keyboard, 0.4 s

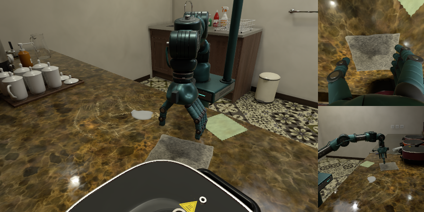R 60 357 520, -2 99 -11, 90 -3 -43, 112, tips 0 -66 145, 35 64 147, 12 64 147, -12 64 147, -35 64 147. Camera 450, -1 48 88, 100 3 0

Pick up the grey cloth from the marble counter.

> d1 f14 s19 k1 q2
